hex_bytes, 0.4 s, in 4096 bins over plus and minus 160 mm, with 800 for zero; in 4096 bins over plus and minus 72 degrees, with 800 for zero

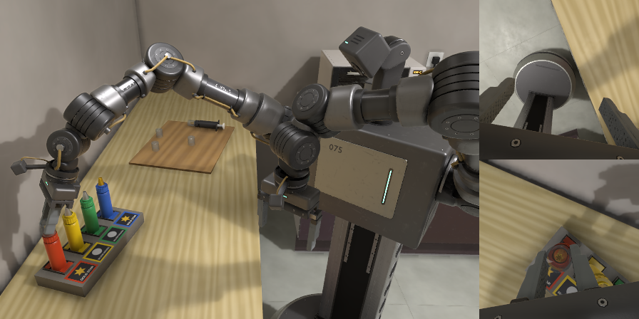R -443 573 691, -34 91 -25, -59 0 81, 29. L 106 529 622, 0 100 0, -79 0 62, 110. Base. Camera 742, 1 49 87, 100 -1 0

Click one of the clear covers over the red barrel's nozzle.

7D47FB85E800800800FFF800800800800800800000800800800
